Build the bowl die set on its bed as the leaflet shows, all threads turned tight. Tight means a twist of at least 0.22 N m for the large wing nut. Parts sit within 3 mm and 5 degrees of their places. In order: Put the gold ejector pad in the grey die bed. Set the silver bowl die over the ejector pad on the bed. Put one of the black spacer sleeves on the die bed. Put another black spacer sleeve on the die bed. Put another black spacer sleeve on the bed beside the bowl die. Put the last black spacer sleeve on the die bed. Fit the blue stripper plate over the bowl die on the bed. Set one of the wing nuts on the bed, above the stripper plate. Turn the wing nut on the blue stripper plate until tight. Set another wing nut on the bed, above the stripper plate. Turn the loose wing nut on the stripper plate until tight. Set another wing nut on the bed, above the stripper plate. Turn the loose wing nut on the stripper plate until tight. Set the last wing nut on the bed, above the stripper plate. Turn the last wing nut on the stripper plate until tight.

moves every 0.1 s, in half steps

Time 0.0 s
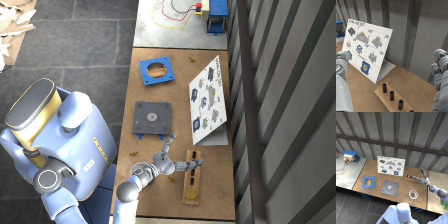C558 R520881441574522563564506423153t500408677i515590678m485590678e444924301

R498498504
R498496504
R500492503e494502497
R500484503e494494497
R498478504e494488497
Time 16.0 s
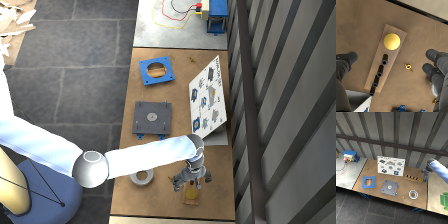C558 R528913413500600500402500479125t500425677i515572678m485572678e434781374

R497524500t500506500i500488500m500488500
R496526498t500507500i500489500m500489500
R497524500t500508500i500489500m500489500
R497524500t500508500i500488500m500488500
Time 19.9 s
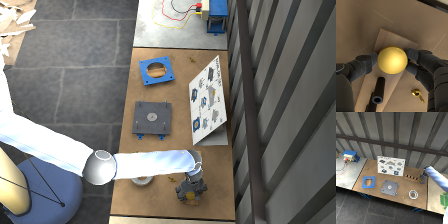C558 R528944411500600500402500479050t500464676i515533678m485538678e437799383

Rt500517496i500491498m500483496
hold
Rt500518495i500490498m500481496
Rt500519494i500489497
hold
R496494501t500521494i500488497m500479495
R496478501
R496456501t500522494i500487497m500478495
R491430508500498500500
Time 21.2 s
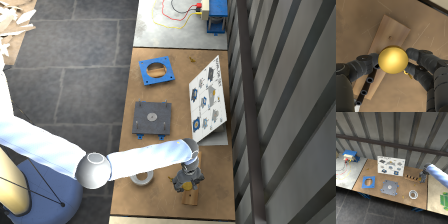C558 R524927417500600500404500472046t500465676i515534678m485534678e435786375

R437480585500468503500
R432492589500466503500
R432496589500466500500t500520494i500484496
R432498589500466500500e512494522
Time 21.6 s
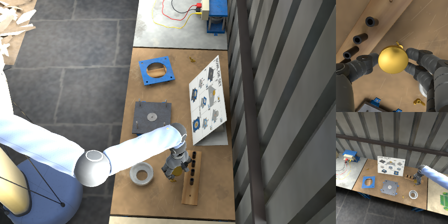C558 R509924437500600500415500447046t500465676i515534678m485534678e435783376

R432496589501466501500m500485496
R434496590501464501500
R438496592501464501500
R444498597500462503500
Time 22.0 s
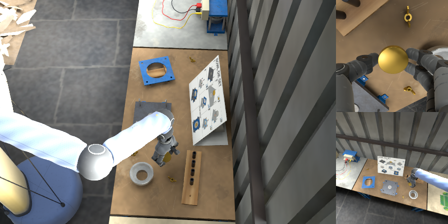C558 R495924456500600500432500427046t500465676i515534678m485534678e438781381

R446498600500462500500e525492562
R453498602500460500500
R457496604501460501500
R463496606501458501500
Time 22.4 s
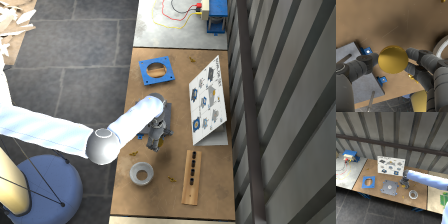C558 R486924477500600500456500410046t500465676i515534678m485534678e443779396

R469496607500458500500
R474496607500458500500e523496594
R480498607500456500500
R481496608500456500500
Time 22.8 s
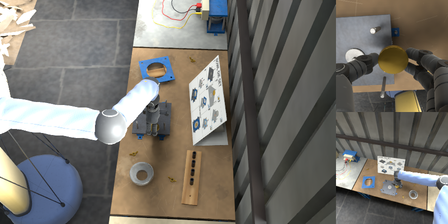C558 R481925497500600500483500401046t500465676i515534678m485534678e448778415

R481498608500458500500
R483506599501460499500
R485516586503466500500
R490524553500478500500
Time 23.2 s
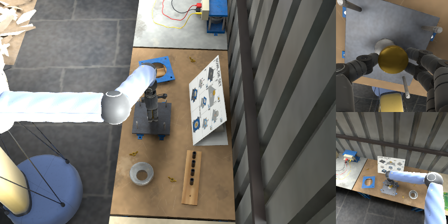C558 R477927519500600500514500401046t500465676i515534678m485534678e450780434

R494526522500490500500
R496516504
R497502500
hold
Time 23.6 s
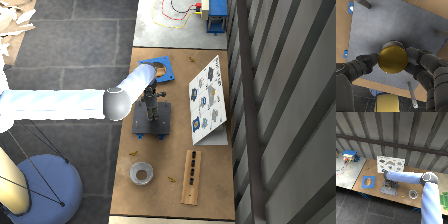C558 R477932524499600500521500402046t500465676i515534678m485534678e450782438

hold
R497500500e501502507
R497506500
R497512500
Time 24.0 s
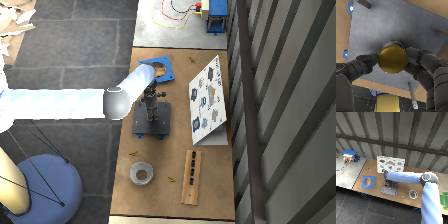C558 R477932524499600500521500402046t500465676i515534678m485534678e450782439

R496516498
R499514499
R497512500
R497506503
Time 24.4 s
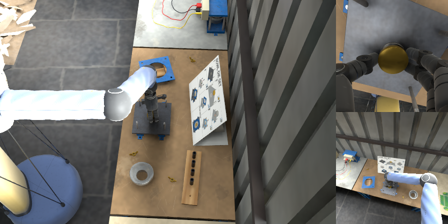C558 R477936524499600500521500402046t500465676i515534678m485534678e450785440

hold
hold
hold
R499496501t500510497i500492498m500492498
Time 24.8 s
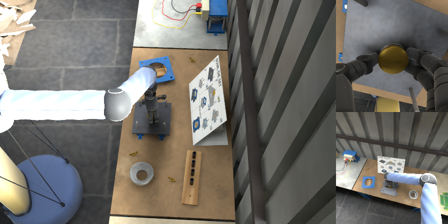C558 R477937524499600500521500402046t500465676i515534678m485534678e450785440

Rt500501500i500499500m500499500
Rt500499500i500501500m500501500
Rt500497500i500503500m500503500
Rt500497500i500504500m500504500
